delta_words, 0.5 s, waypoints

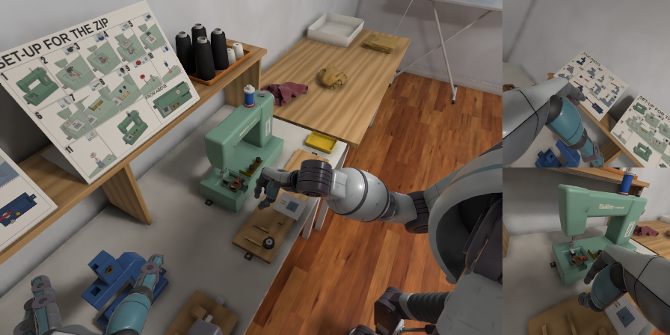R 40 754 584, -37 92 -10, -25 1 97, 11, tips 22 36 153, 23 81 155, 9 54 93. L -201 395 169, -33 32 89, 95 9 31, 119, tips 21 13 152, 30 -130 154, 6 -130 154. Base. Camera 850, 1 72 69, 100 -1 0

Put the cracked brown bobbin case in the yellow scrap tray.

R left 19 up 16 away 49 cw 20 tipright 5 close 1t500500500i500499500m500500501 L right 0 B500500500
